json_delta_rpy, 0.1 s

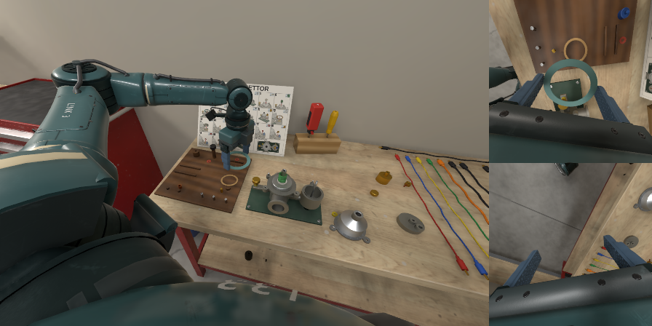R 362 -318 1101, -1 0 -100, 50 87 0, 110. L 439 350 954, -1 5 -100, 100 3 -1, 89. Base. Head 38 42. Camera 95 52 1333, 59 46 -66, 61 -79 0

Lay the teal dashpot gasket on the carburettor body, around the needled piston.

{"left": {"position": {"x": 4.6, "y": -19.3, "z": 10.7}, "rotation": {"roll": -0.3, "pitch": -0.1, "yaw": 0.0}, "grip": 0.79}}
